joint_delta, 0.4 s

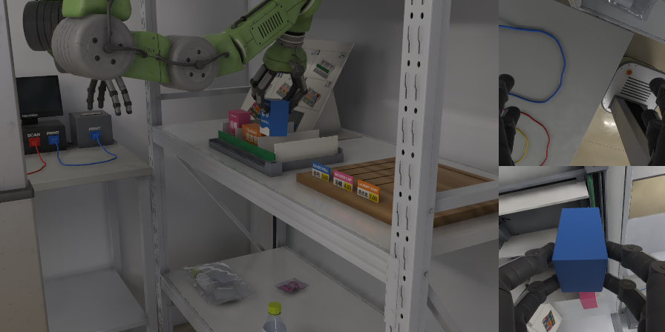R joints -12 -14 79 53 84 -149 -88, 483 -20 147, -1 37 -93, -99 14 7, 40, tips 18 -29 146, 18 27 146, -18 27 146, -18 -28 146. L joints 65 -35 91 54 56 -142 99, 239 525 81, 0 0 -100, 31 -95 0, 126, tips 18 74 147, 18 -74 147, -18 -74 147, -18 74 147. Torso joints 822. Base. Camera -166 -1137 359, 45 85 -27, 89 -46 -1

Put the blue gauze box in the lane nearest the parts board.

R513561398529482547368486t500509498i500486496m500487497r500514497 L500500500500500500500500 B500500500
